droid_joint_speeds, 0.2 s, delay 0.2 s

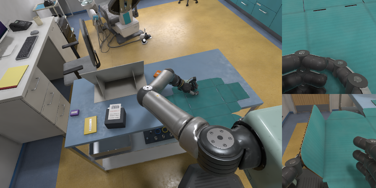R joints 53 78 -113 131 -7 18 115, 237 -91 48, -1 92 -38, 100 2 4, 73, tips 0 -44 145, 23 46 146, 0 46 146, -23 53 146. L joints 74 32 -100 71 -42 36 121, 573 39 18, -14 -75 -65, -97 23 -6, 0, tips 0 -1 144, 23 -11 108, 0 -11 108, -23 -11 108. Torso joints 779. Base. Camera -44 410 893, 62 1 -78, -14 -98 -13

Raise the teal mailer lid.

[0.05, -0.10, -0.39, -0.14, 0.32, 0.20, -0.86, 0.40, 0.000, -0.006, 0.001, 0.000, 0.000, 0.000, 0.000, 0.000, 0.000, 0.000, 0.000, 0.000, 0.00, 0.00, 0.00, 0.00, 0.00, 0.00, 0.00, 0.95, 0.000, 0.000, 0.000, 0.000, 0.000, 0.000, 0.000, 0.000, 0.000, 0.000, 0.000, 0.000, 0.003, 0.000, 0.000, 0.00]
